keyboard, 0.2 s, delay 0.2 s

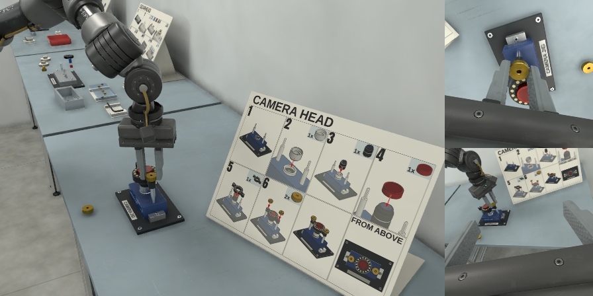R -317 241 428, 70 30 65, 67 6 -74, 110. L -154 477 816, 0 100 0, -100 0 5, 24. Camera 1414, 0 45 89, 100 0 0

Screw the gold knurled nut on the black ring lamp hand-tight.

L> x23
